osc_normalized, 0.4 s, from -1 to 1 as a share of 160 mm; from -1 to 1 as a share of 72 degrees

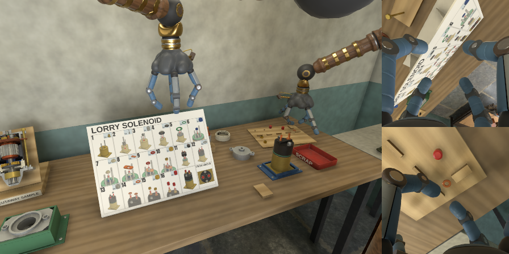R 660 -333 50, -1 0 -100, -8 -100 0, 28, tips 0 -24 163, 146 0 158, 0 24 163, -146 0 157. L 505 383 319, 0 0 -100, -17 -99 0, 83, tips 0 51 179, 52 0 179, 0 -51 178, -52 0 179. Base. Camera -191 553 569, 86 -28 -43, -32 -95 -3

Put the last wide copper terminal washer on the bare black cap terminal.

[0.016, -0.019, -0.046, 0.004, 0.003, -0.010, 0.71, 0.000, 0.000, 0.000, 0.000, 0.000, 0.000, 0.000, 0.000, 0.000, 0.000, 0.000, 0.000, 0.000, 0.000, 0.000, 0.000, 0.000, 0.000, 0.15, 0.000, 0.000, 0.000, 0.000, 0.000, 0.000, 0.000, 0.000, 0.000, 0.000, 0.000, 0.000, 0.000, 0.000, 0.000]
